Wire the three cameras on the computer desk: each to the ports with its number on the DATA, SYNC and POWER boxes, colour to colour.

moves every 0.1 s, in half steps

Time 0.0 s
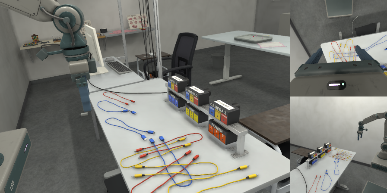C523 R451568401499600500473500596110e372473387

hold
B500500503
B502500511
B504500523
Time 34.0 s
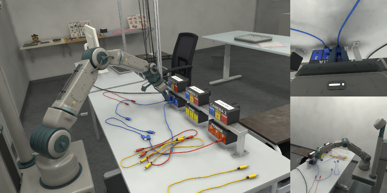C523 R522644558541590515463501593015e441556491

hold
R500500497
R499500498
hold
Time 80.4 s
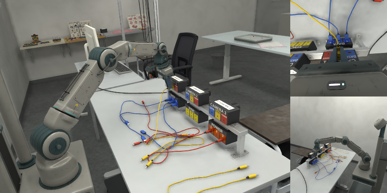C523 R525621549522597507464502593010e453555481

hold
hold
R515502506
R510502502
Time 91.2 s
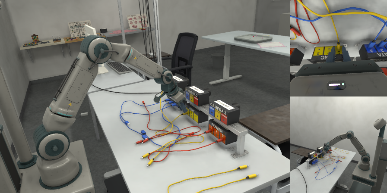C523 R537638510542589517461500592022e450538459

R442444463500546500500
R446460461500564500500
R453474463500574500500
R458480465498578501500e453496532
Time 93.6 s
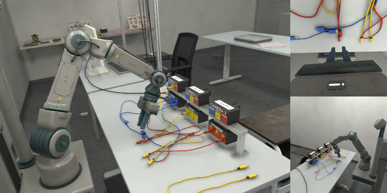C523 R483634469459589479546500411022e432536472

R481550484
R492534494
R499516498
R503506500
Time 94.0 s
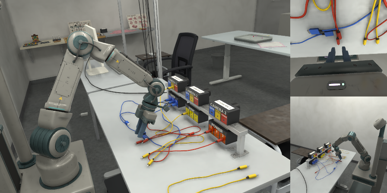C523 R479642466458589481541500409022e433538474

hold
hold
R500500500
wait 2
R490506498500498500496
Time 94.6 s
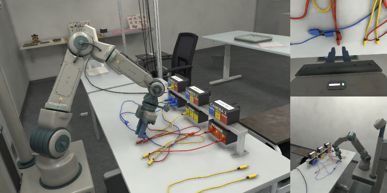C523 R479643466458589481541500409021e433538474

R481512496
R483528496500496500500
R496540498
R507538502
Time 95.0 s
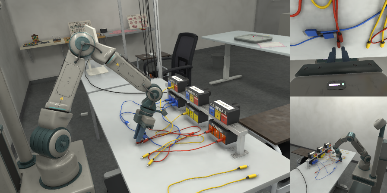C523 R477649465459589480543500410018e434539476

R512526505500498500500
R510512505
hold
hold
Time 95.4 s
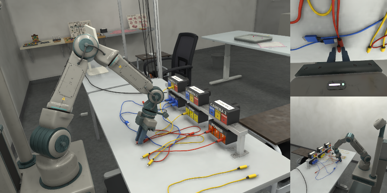C523 R479652466459589480544500410018e436541478

R500500500500500500482
hold
hold
hold
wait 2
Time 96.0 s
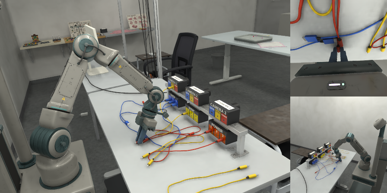C523 R479652466459589480544500410010e436541478

R503476500
R507450496500498500500
R523422491500486500500
R541412484500470500500
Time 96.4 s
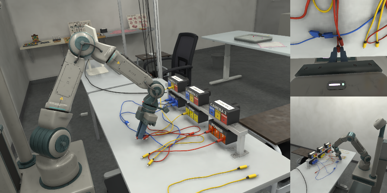C523 R481643465460589478547500412010e434538474

R556418479500448500500
R560434475500432500500
R562452477498424501500
R560460478500422500500
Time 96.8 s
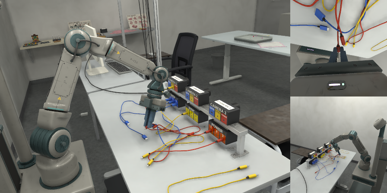C523 R493628461472589464580500440010e432535470

R558466479500422500500
R561466480502422499500
R563470481500422500500
R565472481500422500500
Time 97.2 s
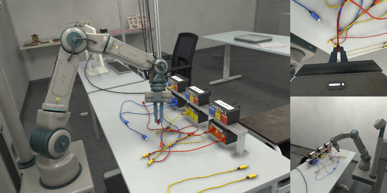C523 R505622457495589455600501491010e430531465

R565476481499422498500
R567478483502422499500
R565480484502422499500
R568482484502424499500
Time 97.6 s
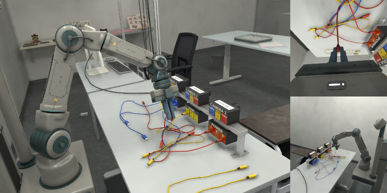C523 R519617453519589460589501545010e429528457

R568488487500422500500
R569494489500422500500
R568500490500422500500
R566506494502422499500
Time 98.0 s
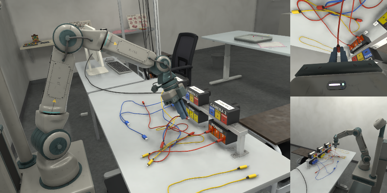C523 R533616451537590476552501585010e432527449

R562518500502422499500
R559528502500422500500
R555540506500422500500
R550552510500422500500
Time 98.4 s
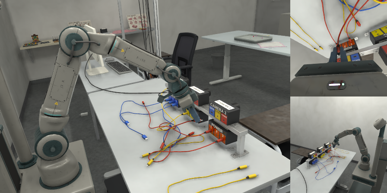C523 R545621451544590500500501600010e441528441

R554570512500432500500
R558586516500446500500
R546586514502468499500
R523572509502486499500
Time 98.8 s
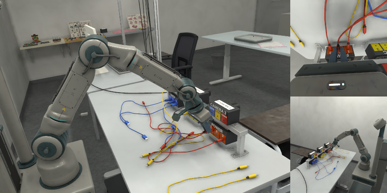C523 R556637454541590516462500593010e458537432

R507546505
R503528503
R503512503
hold
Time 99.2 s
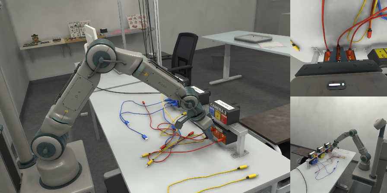C523 R557644454541590517461500592010e462540432

R501502502
hold
hold
R508500504
R515502508
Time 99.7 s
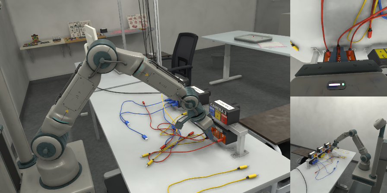C523 R558644455541590517461500592010e463541432

R515502508
R512500505
R511498504
R511500504
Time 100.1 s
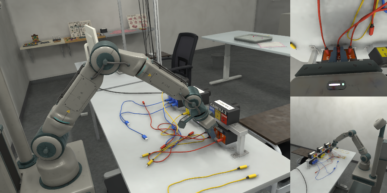C523 R561644456541590517461500592010e464542433

R511500504
R512500505500500500500
R516500507
R521500509
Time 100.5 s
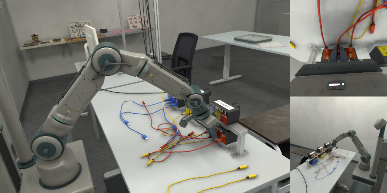C523 R562644456539590517461500592010e466543434

R521500509
R521502509
hold
hold
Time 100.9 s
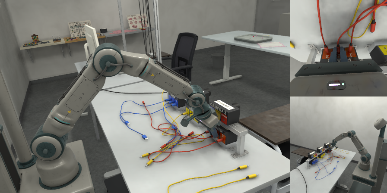C523 R563644457539591516461500592010e467544435

R512500505
R508500504
R501500502
R497500500
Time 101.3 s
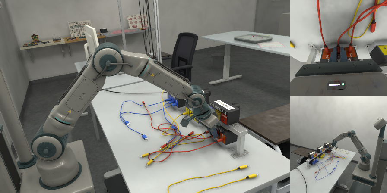C523 R563644457540590517461500592010e466544434

R497500500
R497500500
hold
hold
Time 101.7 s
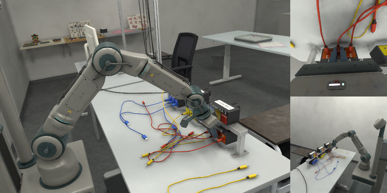C523 R563644457541590517461500592010e466543434

R497500500500500500512
hold
hold
hold
R496488501
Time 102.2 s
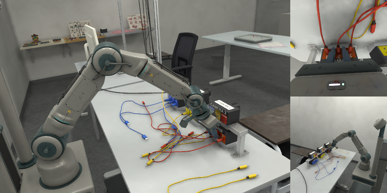C523 R562644457541590517461500592022e465543434

R487466506
R468452527
R448452560
R433462588
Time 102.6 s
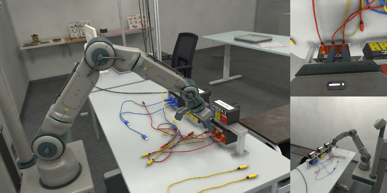C523 R556636462541590517461500592022e458538437

R429472602
R427482609
R427490612
R424490611500488503500
